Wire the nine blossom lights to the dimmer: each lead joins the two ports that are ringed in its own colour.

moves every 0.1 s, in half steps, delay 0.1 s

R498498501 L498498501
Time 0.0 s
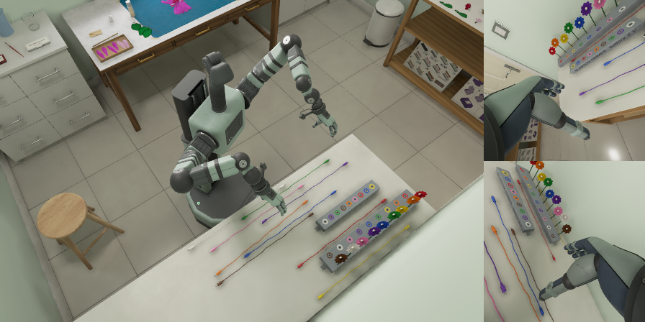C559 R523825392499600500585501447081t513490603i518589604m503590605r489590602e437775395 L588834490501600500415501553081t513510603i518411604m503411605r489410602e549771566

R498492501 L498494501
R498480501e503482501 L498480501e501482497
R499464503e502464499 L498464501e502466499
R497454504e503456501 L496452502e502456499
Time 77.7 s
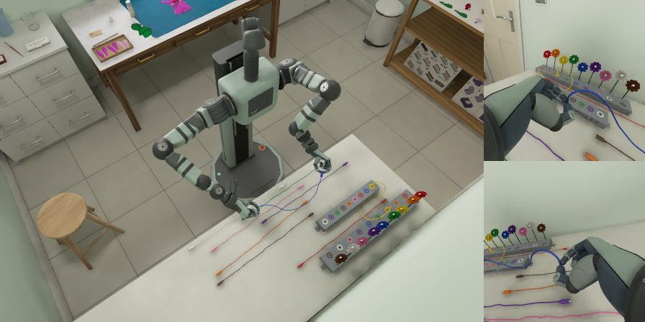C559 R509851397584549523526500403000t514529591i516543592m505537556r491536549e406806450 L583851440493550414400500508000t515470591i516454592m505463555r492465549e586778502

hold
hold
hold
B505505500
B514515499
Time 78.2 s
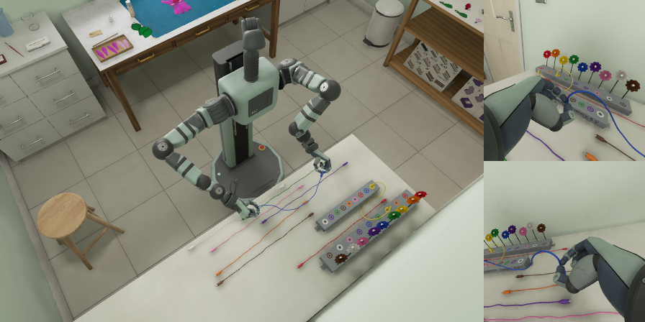C559 R509851397584549522526500403000t514529591i516543592m505537556r491536549e406806450 L583851440493550414400500508000t515470591i516454592m505463555r492465549e586778502

B525526498
B533534498
B537538499
B537538499
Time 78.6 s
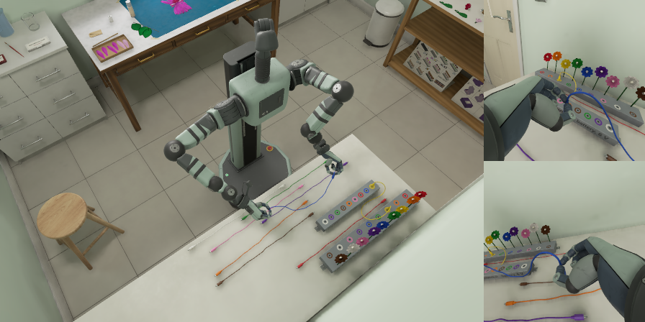C559 R525851395584549522525500403000t514529591i516543592m505537556r491536549e420806447 L600852437492550414400500509000t515470591i516454592m505463555r492465549e600778499

B532533499
B524525499
B514514499
hold
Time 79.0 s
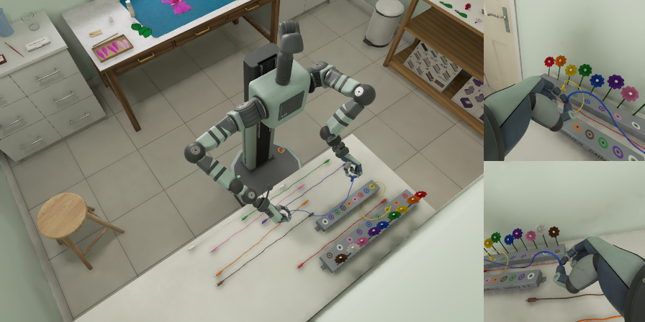C559 R544851391584550522525500403000t514529591i516543592m505537556r491536549e439806445 L618852433492550414400499509000t515470591i516454592m505463555r492465549e619778495

R492498502500500500500
hold
R501498502
hold
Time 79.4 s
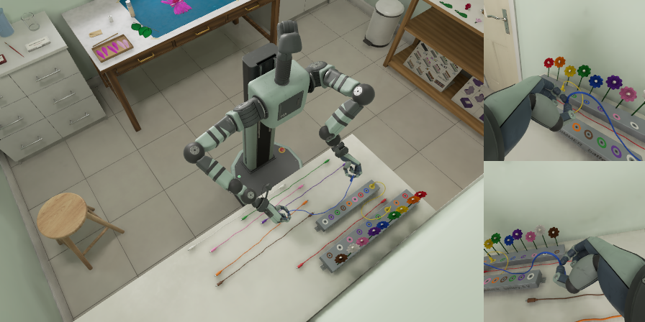C559 R542851391584549522525500403000t514529591i516543592m505537556r491536549e441806445 L617851433492550414400500509000t515470591i516454592m505463555r492465549e620778495

hold
hold
hold
hold
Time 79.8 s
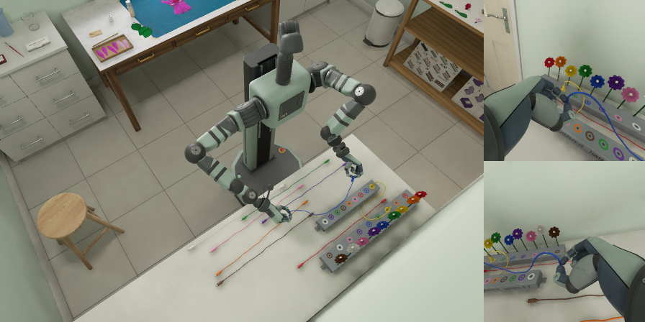C559 R543851391584550522525500403000t514529591i516543592m505537556r491536549e441806444 L618852433492550414400500509000t515470591i516454592m505463555r492465549e621778495

hold
hold
hold
hold
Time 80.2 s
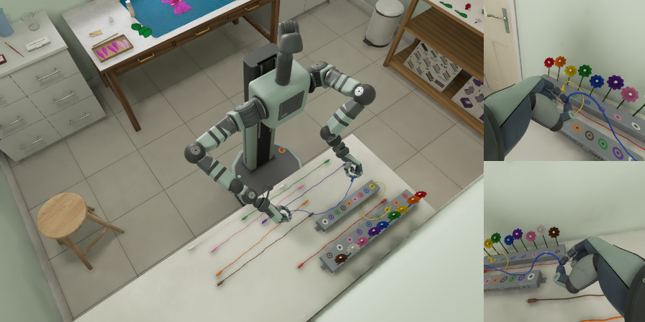C559 R543851391584550522525500403000t514529591i516543592m505537556r491536549e441806444 L618851433492550414400500509000t515470591i516454592m505463555r492465549e621778495

hold
L508504485501494502500e491498496
L518510461502490504500e481498490
L528514441504484503500e483512484
